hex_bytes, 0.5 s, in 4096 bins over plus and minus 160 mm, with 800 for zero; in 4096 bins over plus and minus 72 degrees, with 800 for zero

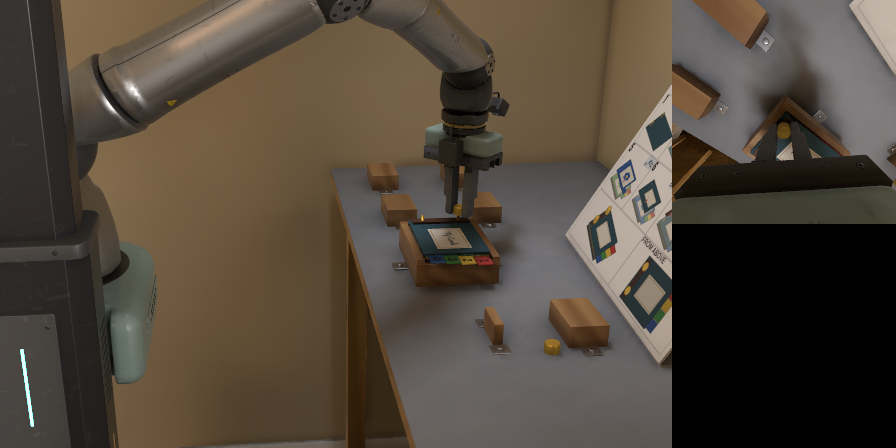R 191 463 1304, 0 100 0, 77 0 -64, 18. Base. Camera 535, 0 35 94, 100 0 0

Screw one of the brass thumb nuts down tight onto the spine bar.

7D87F9738800800807E2E800800800
